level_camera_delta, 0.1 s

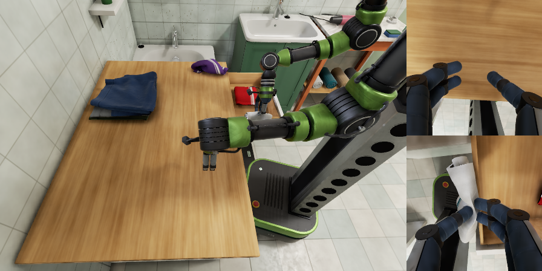R 298 715 726, 0 100 -1, -3 1 100, 1, tips 0 -11 145, 12 8 146, -12 8 147. L 37 612 383, 0 100 0, -1 0 100, 36, tips 0 27 146, 12 -26 147, -12 -26 147. Base. Camera 1564, 3 78 62, 100 -3 0

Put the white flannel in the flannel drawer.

R500506524498500500499t500523488i500482491m500481491 L500500500500500500501t500500500i500500500m500499500 B500500500
